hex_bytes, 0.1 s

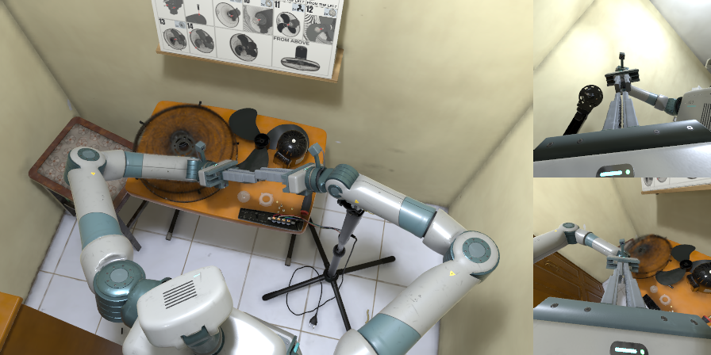R -49 1224 607, -79 50 35, 61 56 57, 14. L -72 1255 609, 79 -49 -36, -60 -54 -58, 5. Base. Camera 2259, -3 90 44, 100 3 0

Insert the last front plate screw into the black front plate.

7D786E72676F74975EC1D7BC7068B482D71B90DF55800800800
